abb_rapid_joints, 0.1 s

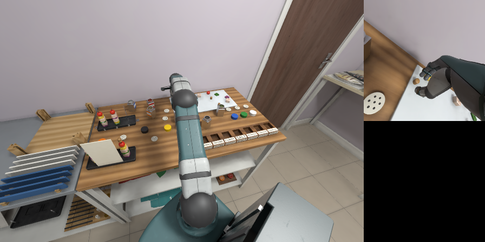R joints 34 54 56 34 0, 693 -413 925, 0 0 -100, 83 -56 0, 29, tips 15 25 124, 24 69 125, 6 69 125. Torso joints 565. Base. Head -42 44. Camera 1 118 1521, 54 -48 -69, -67 -74 0
MoveAbsJ [34.3,54.0,55.6,33.5,-0.3], vmax, fine, tool0;
g_MoveTo 29.2;
Set_thumb [14.9,24.9,124.1];
Set_index [23.7,68.7,125.2];
Set_middle [6.3,69.4,124.9];
Set_torso [564.8];
Set_base [0.0,0.0,0.0];
Set_head [-41.9,44.0];

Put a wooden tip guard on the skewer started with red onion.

MoveAbsJ [34.2,55.0,54.3,33.9,-0.2], vmax, fine, tool0;
g_MoveTo 29.3;
Set_thumb [15.1,24.8,124.0];
Set_middle [6.3,69.5,124.9];
